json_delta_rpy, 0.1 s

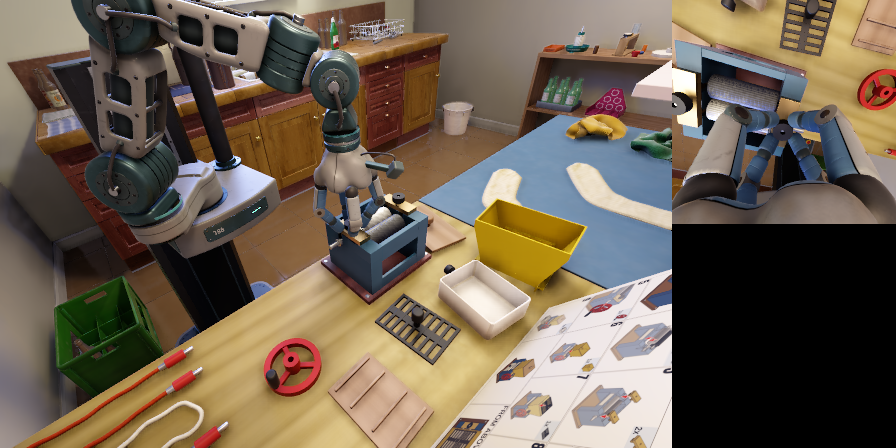R 476 127 157, 1 1 -100, -61 -79 -1, 25, tips 0 -22 157, 21 0 157, 0 22 157, -24 0 157. Base. Camera 816 -230 524, -59 55 -60, 73 68 -10

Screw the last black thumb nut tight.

{"arm": {"position": {"x": -0.2, "y": 0.4, "z": -0.4}, "rotation": {"roll": -0.4, "pitch": -0.2, "yaw": 10.8}, "grip": 0.20}}
